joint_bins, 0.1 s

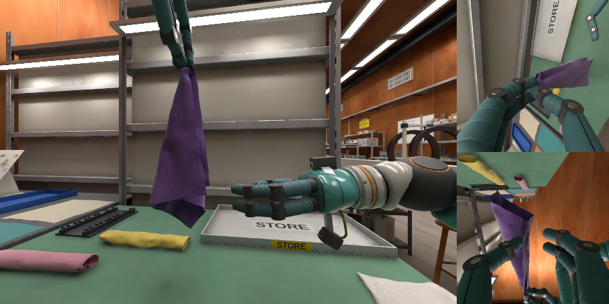R joints 42 35 -25 100 115 -55 -148, 451 16 189, 1 100 -9, -100 1 -1, 28, tips 0 -23 145, 12 22 147, -12 22 147. L joints 112 62 -54 114 -101 100 -101, 476 128 420, 70 -1 -71, -71 -9 -70, 0, tips 0 3 145, 12 -3 148, -12 -1 146. Torso joints 483. Base. Head 7 0. Camera 198 11 252, 99 12 0, 12 -99 0

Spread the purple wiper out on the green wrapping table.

129 126 126 128 126 130 129 58 128 128 128 128 128 128 128 128 128 128 128 128 128 128 128 128 0 128 128 128 128 128 128 128 128 128 128 128 128 128 128 128
